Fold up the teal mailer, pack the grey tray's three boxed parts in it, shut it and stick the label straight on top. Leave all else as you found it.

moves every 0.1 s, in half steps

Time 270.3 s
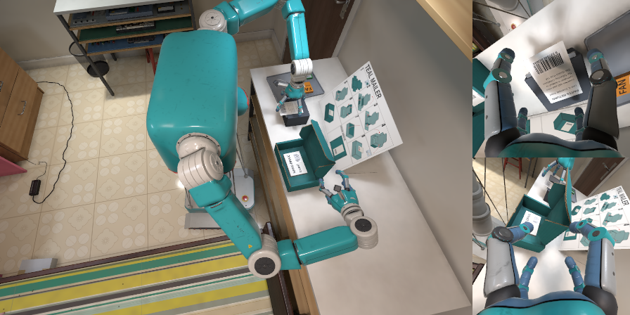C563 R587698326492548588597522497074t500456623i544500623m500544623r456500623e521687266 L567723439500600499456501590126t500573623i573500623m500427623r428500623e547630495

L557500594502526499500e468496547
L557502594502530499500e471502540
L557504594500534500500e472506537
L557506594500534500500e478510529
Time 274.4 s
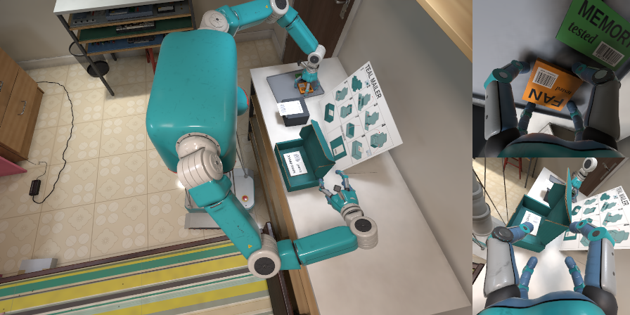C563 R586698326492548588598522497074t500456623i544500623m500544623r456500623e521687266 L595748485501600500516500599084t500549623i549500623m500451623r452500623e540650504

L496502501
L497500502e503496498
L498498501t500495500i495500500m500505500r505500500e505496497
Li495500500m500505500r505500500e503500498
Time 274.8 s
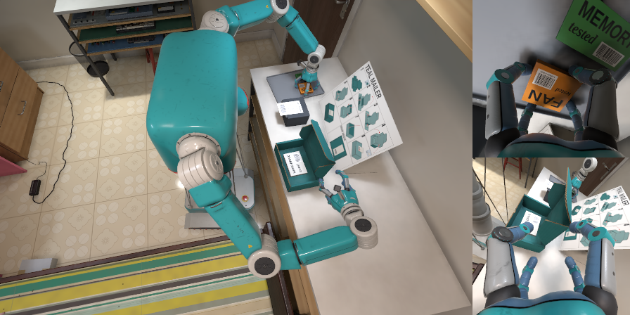C563 R587698326492548588597522497074t500456623i544500623m500544623r456500623e521688266 L595748485501600500516500599074t500542623i545500623m500455623r455500623e541650503

Lt500495500i495500500m500505500r505500500
Lt500501500i500500501m500500501r505500500
L497488499t500497500i495500500m500505500
L495468496t500491499i487500499m500514499r512500499
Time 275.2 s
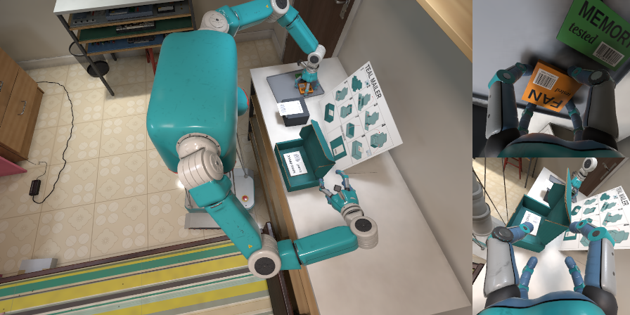C563 R587698326492548588598522497074t500456623i544500623m500544623r456500623e521688266 L595748485500600500516500599073t500541623i543500623m500455623r458500623e541649504

L490444485500498500500t500485497i478500495m500521496r519500496
L482428469500496500500i478500494m500522495r521500495
L472422454500494500500t500486497i479500495e492438513
L462426441500490500500e491442508
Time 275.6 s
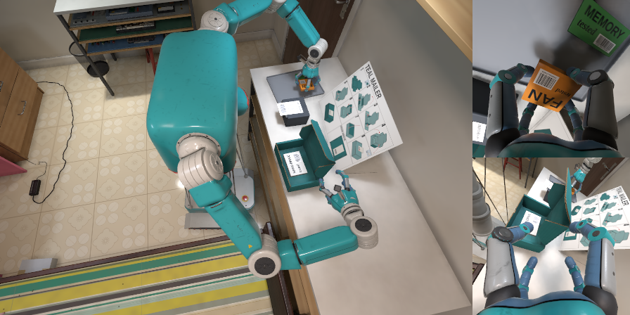C563 R587698326492548588597522497074t500456623i544500623m500544623r456500623e521687266 L592734479501600500514500599068t500539623i541500623m500458623r460500623e539639507

L454440430500488500500m500520496e496450501
L448460420500488500500
L443474413500488500500
L443484408498490501500
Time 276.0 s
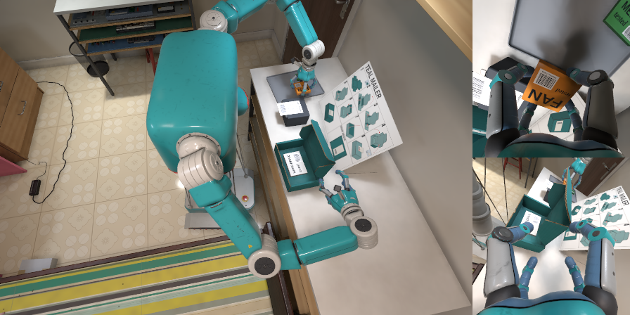C563 R587698326492548588597522497074t500456623i544500623m500544623r456500623e521687266 L581725462501600501505499600067t500539623i541500623m500458623r460500623e539631505

L442490407498490501500
L440494405498490501500e530494461
L440494405500490500500
L442496407500490500500
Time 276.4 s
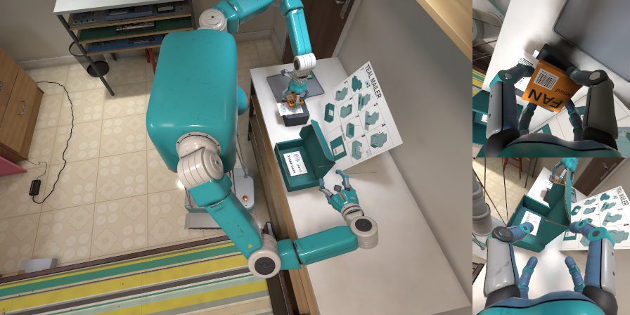C563 R587698326492548588598522497074t500456623i544500623m500544623r456500623e521687266 L569723442501600501498500600067t500539623i541500623m500458623r460500623e545630497

L442500407498492501500
L442500407498492501500
L440500405500492500500e537512421
L440500405500494500500
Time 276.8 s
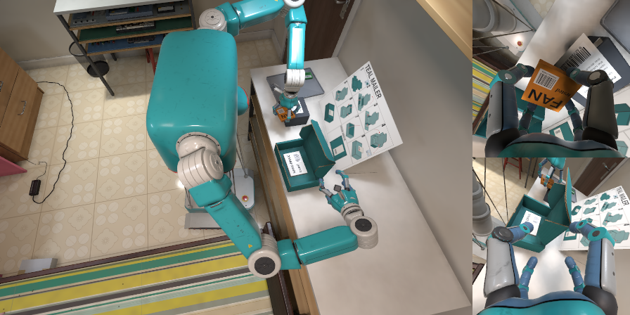C563 R587698326492548587597522497074t500456623i544500623m500544623r456500623e521687266 L556724422501600500492500600067t500539623i541500623m500458623r460500623e553633483

L445500405500494500500
L455500405498492501500
L473500403498492501500
L493502397500492500500
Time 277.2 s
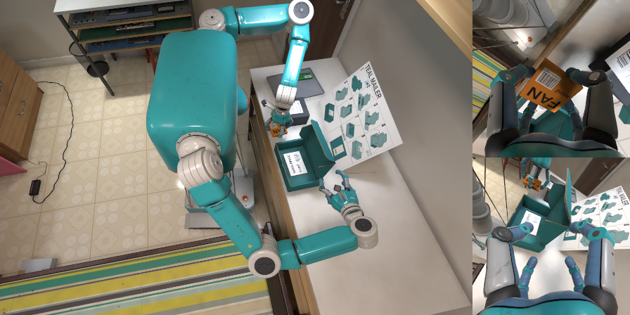C563 R587698326492548587598522497074t500456623i544500623m500544623r456500623e521687266 L547725401500600500487500599065t500538623i540500623m500459623r461500623e558638464

L512502394500492500500
L530502399500492500500e498520408
L543504408499494498500e493518416
L557508420499496498500e490522430
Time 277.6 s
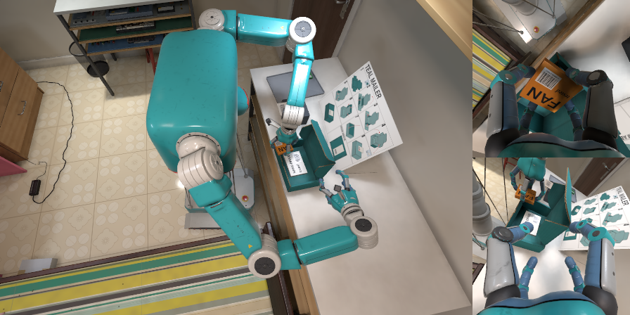C563 R587698326492548587597522497074t500456623i544500623m500544623r456500623e521687266 L553726379500600501481499598065t500538623i540500623m500459623r461500623e558642444

L566512436
L568516458498498501500
L554516477
L527508490
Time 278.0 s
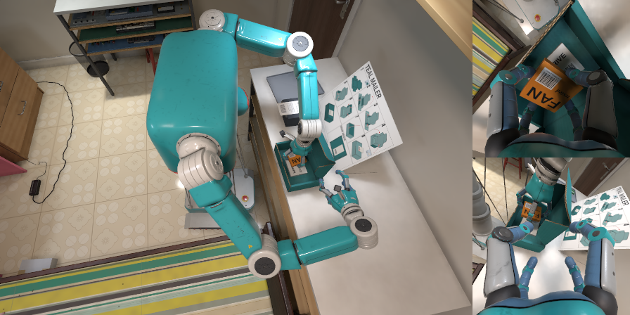C563 R587698326492548588597522497074t500456623i544500623m500544623r456500623e521687266 L567730369499600500479500598065t500538623i540500623m500459623r461500623e556648435

hold
L498498501501500497500
hold
hold
